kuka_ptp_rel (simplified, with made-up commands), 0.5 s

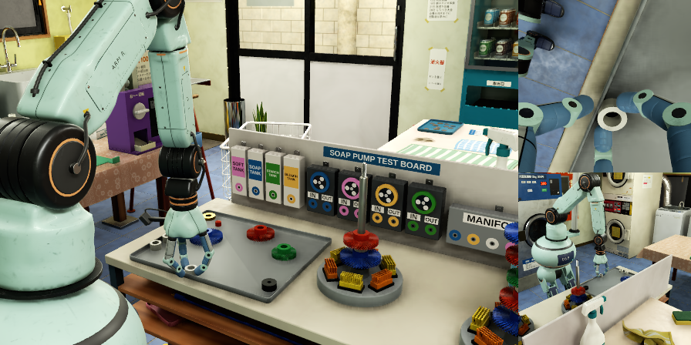R joints -11 40 127 -11 7 28, 346 73 774, -1 0 -100, 99 -11 -1, 27, tips 0 -20 145, 20 10 146, -20 10 146. Torso joints 290. Base. Camera -434 -653 1359, 78 53 -33, 56 -83 -2

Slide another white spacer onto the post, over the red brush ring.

GRIP(10.9)
SET_thumb({thumb_x 0.0, thumb_y -0.1, thumb_z 1.2})
